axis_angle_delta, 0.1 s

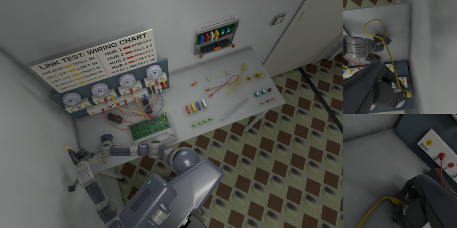R 616 -33 -2, 0 0 -100, 92 -39 0, 0, tips 18 35 106, 20 56 108, 6 44 71, -10 40 63, -21 40 57. L 587 112 361, 100 0 0, 0 26 97, 0, tips 15 -37 124, 17 -53 126, 6 -45 64, -10 -42 57, -22 -42 52. Base. Camera 18 -82 1474, 25 -26 -93, -76 -64 -3

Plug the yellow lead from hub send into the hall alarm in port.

right position: -0.1 0.0 0.6; gripper: 0.0; thumb: 0.1 1.2 -0.6; index: 0.2 -1.3 -0.7; middle: 0.0 0.0 -0.2; ring: 0.0 0.0 -0.1; little: 0.1 0.0 -0.2
left position: 0.0 0.0 0.0; thumb: 0.1 -0.9 -0.3; index: 0.1 1.0 -0.3; middle: 0.0 0.0 0.0; ring: 0.0 0.1 0.0; little: 0.1 0.1 0.1
base: 0.0 0.0 0.0
